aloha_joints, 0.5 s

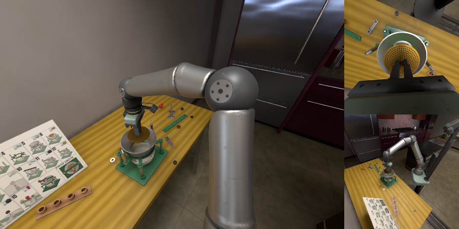R joints 24 29 56 97 -26 68 -27, 518 150 221, 0 0 -100, -92 40 0, 10. Torso joints 539. Base. Camera 16 127 702, 75 -21 -62, -26 -96 0
[0.425, 0.512, 0.985, 1.701, -0.452, 1.179, -0.480, 0.09, 0.539, 0.000, 0.000, 0.000]

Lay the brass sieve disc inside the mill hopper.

[0.418, 0.529, 0.972, 1.732, -0.474, 1.136, -0.461, 0.00, 0.539, 0.000, 0.000, 0.000]
